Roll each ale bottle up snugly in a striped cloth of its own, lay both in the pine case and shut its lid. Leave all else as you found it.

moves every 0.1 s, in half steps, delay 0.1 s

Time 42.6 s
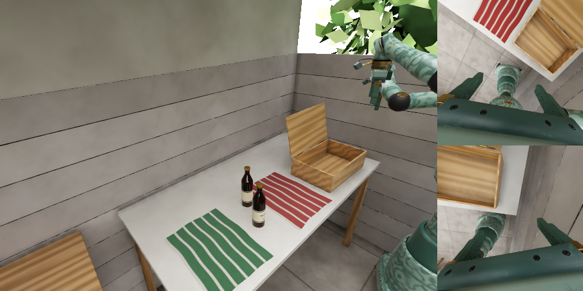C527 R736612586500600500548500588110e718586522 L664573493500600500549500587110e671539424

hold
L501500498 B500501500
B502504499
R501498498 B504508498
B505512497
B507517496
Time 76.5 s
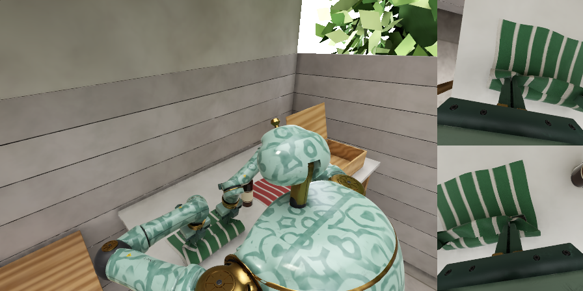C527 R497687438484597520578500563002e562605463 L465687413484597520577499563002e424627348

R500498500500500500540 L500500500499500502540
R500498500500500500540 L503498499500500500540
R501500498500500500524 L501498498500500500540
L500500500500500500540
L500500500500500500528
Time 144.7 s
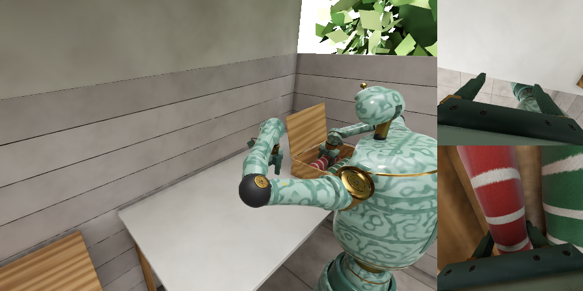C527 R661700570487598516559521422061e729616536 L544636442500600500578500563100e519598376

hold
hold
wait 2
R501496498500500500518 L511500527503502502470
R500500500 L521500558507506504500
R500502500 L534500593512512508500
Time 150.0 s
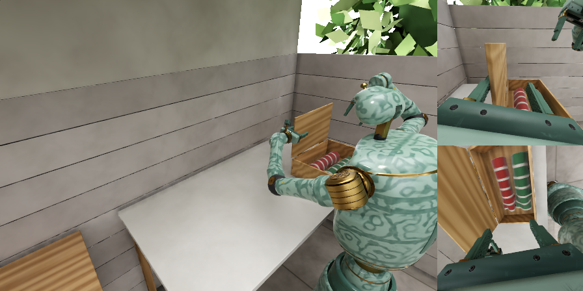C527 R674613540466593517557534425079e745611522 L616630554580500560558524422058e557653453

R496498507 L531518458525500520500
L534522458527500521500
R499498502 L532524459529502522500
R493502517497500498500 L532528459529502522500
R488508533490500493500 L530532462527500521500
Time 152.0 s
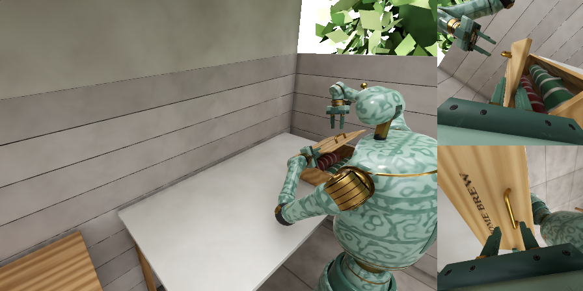C527 R666632556500596471558476422039e725603537 L634652529580500560530587460020e562676433

R503534488
R502534487
R502534487
R502534487
R503534488502500501500
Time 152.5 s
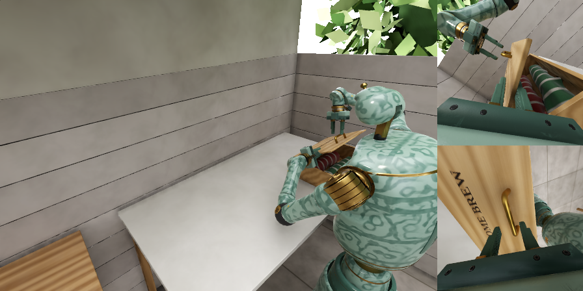C527 R666642553500596472558477422039e728608536 L634652529580500560530587460020e562676433

R502528489
R503516492
hold
hold
hold
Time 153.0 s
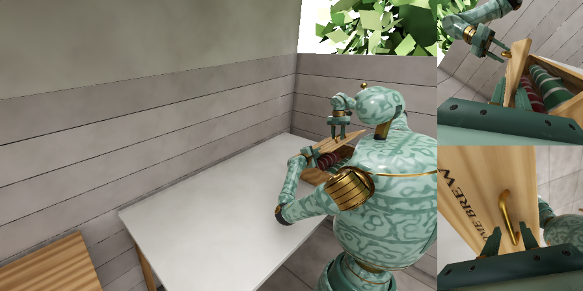C527 R667646551499596472559478422039e730610535 L634652529580500560530587460020e562676433

R500500500500500500460
hold
hold
R499500502
hold
hold
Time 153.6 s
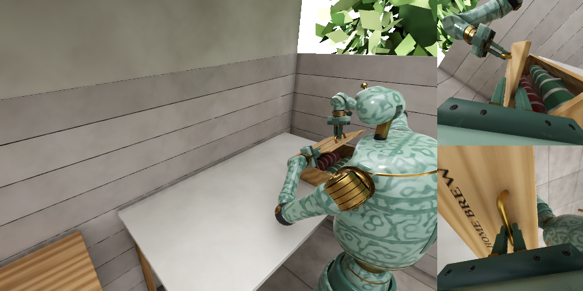C527 R667646550499596472559478423011e730610535 L635652529580500560530587460019e562676433

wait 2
L490500493
L475500480
L459500468
L448500460
L448500460
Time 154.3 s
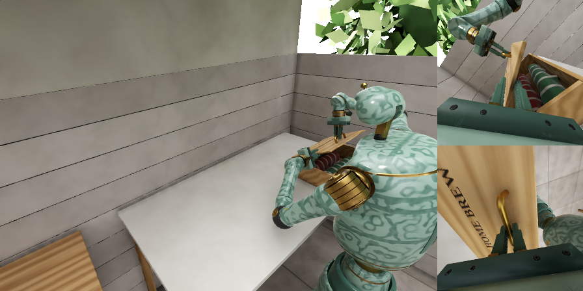C527 R667646550499596472560478423011e730610535 L628652524580501560530587460019e558676429

L458502466
L471500478
L488500489
hold
hold
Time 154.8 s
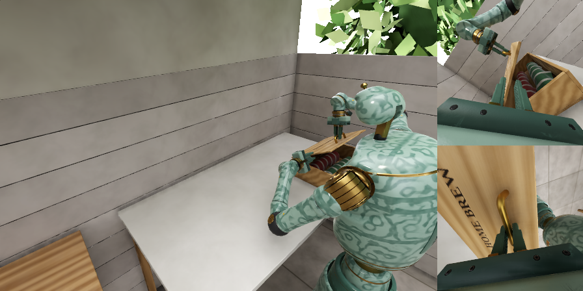C527 R667646550499596472560478423011e730610535 L621653518580500560530587460019e552677421

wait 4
L497500501
hold
hold
hold
R500504500
R503510495503502502500
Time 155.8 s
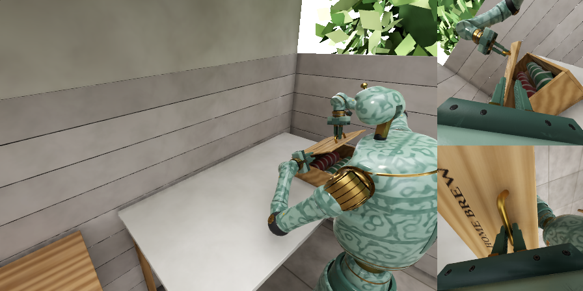C527 R667647550499596472560478423011e730610535 L620653518580500560530587460019e552677421

R508520488507502504500
R512530486507502504500
R513536485507502504500
R513540485508502506500
R512540486508502506500
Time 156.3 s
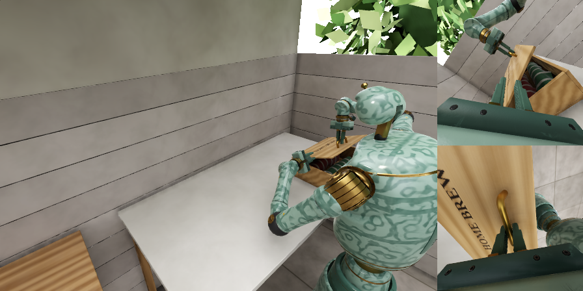C527 R669653547495597478560485422011e736613531 L620653518580500560529587460019e552677421

R509538490508502506500
R508534491507502504500
R506530494507502504500
R503524495505502503500
R501518498505502503500
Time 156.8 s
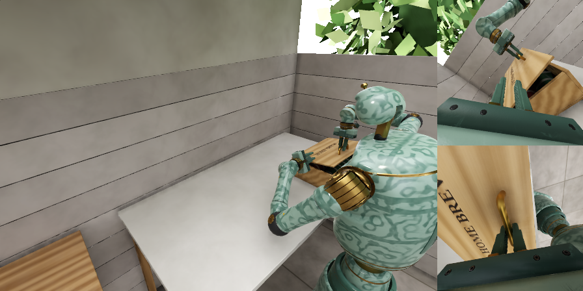C527 R672662543490598484561493421011e743615525 L620653518580500560530587460019e552677421

R500512500
R500510500502502501500
R500508500502502501500
R499508502
R499506502
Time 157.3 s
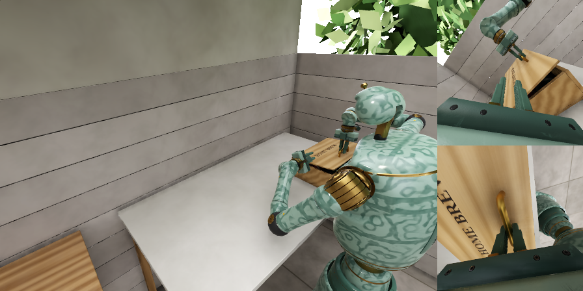C527 R672666543489598486561496421011e745616522 L620653518580500560530587460019e552677421

R499506502
R499506502
R499506502502502501500
R499504502
R499504502502502501500
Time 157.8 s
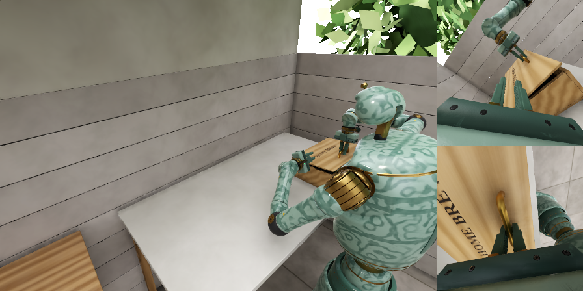C527 R673667542488598487561497421011e745616522 L620653518580500560530587460019e552677421

R499506502502502501500
R499506502
R499506502502502501500
R499506502
R499506502502502501500
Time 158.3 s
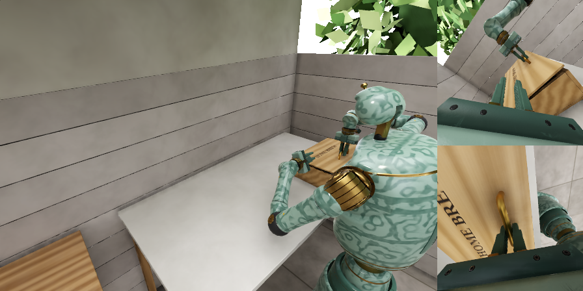C527 R673669542488599488561498421011e746616521 L620653518580500560530587460019e552677421

R499506502
R499504502502502501500
R499504502
R499504502
hold
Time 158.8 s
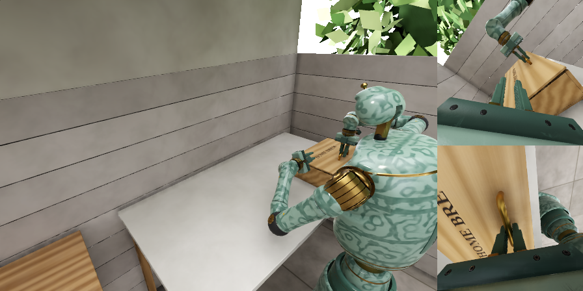C527 R673671542487599489561499421011e747616520 L620653518580500560530587460019e552677421

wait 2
R498500503
R498502503
R498502503
R498502503
hold
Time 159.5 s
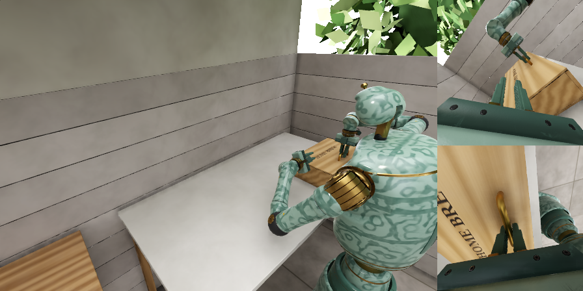C527 R673672542487599489561499421011e747616520 L620653518580500560530587460019e552677421

R498500503
hold
hold
R500500500500500500500
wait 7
R500500500500500500540 L490486491500500500540
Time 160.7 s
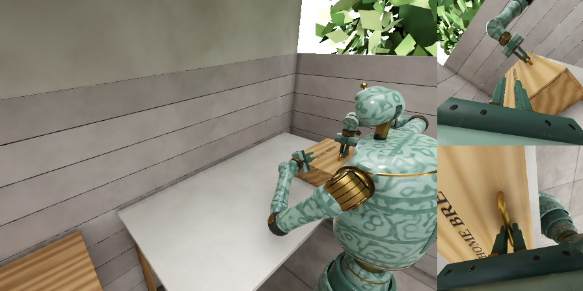C527 R673672542487599489562499421011e747616520 L620653518580500560530587460019e552677421

R500500500500500500540 L479474481500500500540
R501498498500500500531 L472468477500500500540
R501494498 L472468477501500498518
R500474500500504500500 L471468475
R499450502 L472468477500500500500
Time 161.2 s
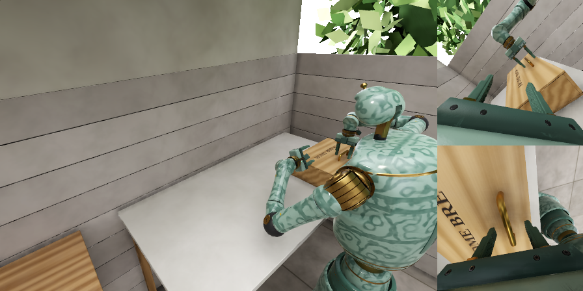C527 R673671542487599489562499421060e747616520 L614646514580500560530587460070e547674418

R503428495 L472468477
R511418483 L477472480
R523414470499500502500 L487482487
R531414461
R531426461
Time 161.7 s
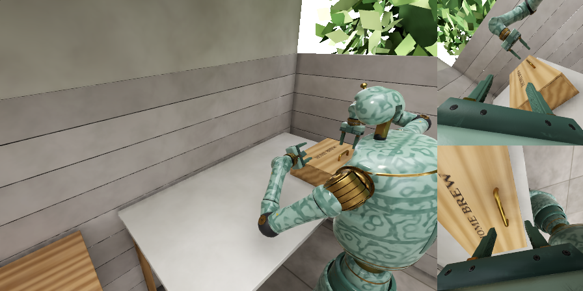C527 R676651538486598489560500420060e748615518 L609640509580500560530587460070e541670414

R525444466 L500500500
R513470480
hold
hold
hold
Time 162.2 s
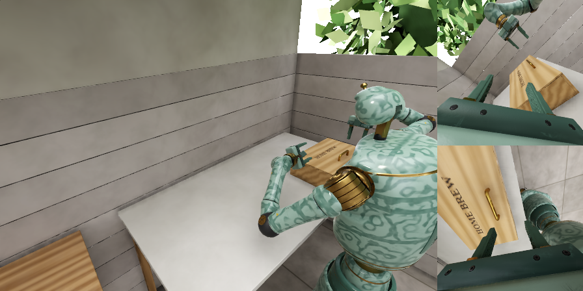C527 R681642532486598489560500420060e751615515 L609640509580500560530587460070e541670414

hold
hold
hold
hold
hold
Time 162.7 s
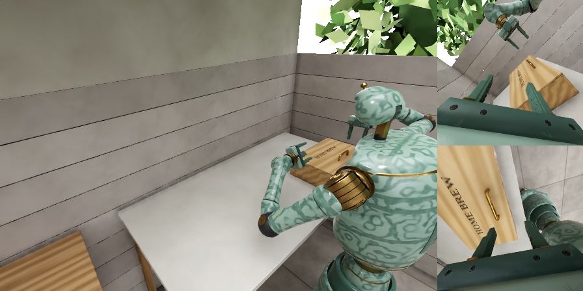C527 R681642532487598489560499420060e751615515 L609640509580500560530587460070e541670414

hold
hold
hold
hold
hold
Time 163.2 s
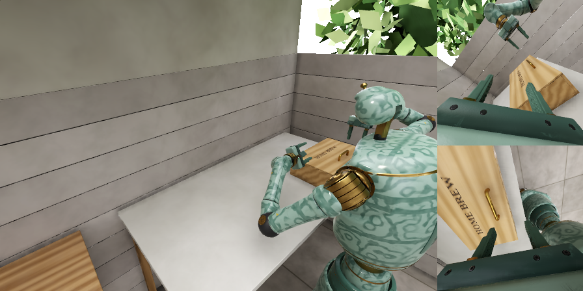C527 R681642532487598489560499420060e751615515 L609640509580500560530587460070e541670414

done
